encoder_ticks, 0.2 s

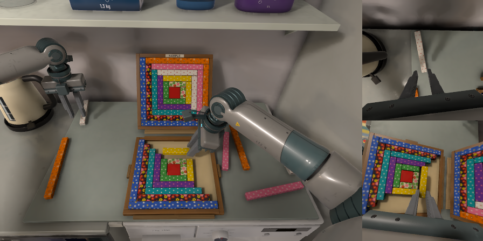R joints 72 52 -74 105 -96 75 -46, 626 -238 919, 15 31 -94, 98 9 19, 21. L joints 81 29 -78 70 81 -94 58, 735 227 920, -2 -1 -100, 31 -95 0, 33. Torso joints 707. Base. Camera 174 -250 1492, 71 8 -70, 13 -99 2
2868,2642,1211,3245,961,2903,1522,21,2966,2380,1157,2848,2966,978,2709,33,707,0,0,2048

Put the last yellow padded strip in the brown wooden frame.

2869,2642,1211,3246,961,2903,1521,10,2981,2307,1158,2647,2943,1004,2594,33,707,0,0,2048
